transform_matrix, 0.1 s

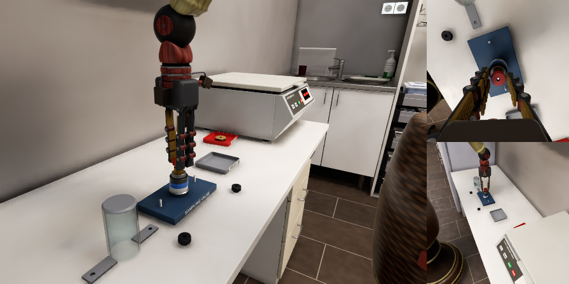R 457 -422 867, 0 0 -100, 34 -94 0, 33. Base. Camera 620 134 1112, -39 -86 -34, -91 40 2
matrix: 0.939 0.344 -0.002 0.457 0.344 -0.939 0.000 -0.422 -0.002 0.000 -1.000 0.867; gripper: 0.033
base: 0.000 0.000 0.000

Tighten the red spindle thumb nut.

matrix: 0.628 0.778 -0.002 0.458 0.778 -0.628 0.000 -0.422 -0.001 -0.002 -1.000 0.867
